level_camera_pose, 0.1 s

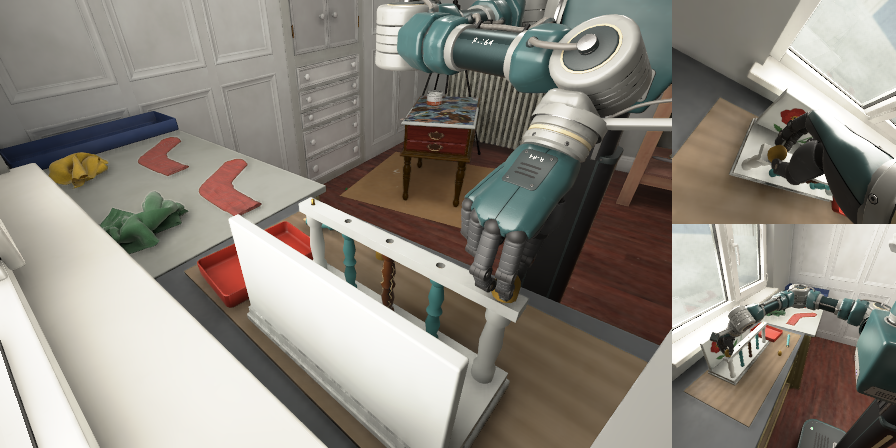R 172 272 292, 0 100 1, -81 1 -58, 18, tips 16 29 124, 25 62 126, 6 62 125, -10 40 64, -21 39 58. Base. Camera 484, -3 55 84, 100 5 0
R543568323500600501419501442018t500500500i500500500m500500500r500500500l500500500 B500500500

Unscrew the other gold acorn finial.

R543568323500600501440501420003t501520493i498488496m500492496r500500497l501500498
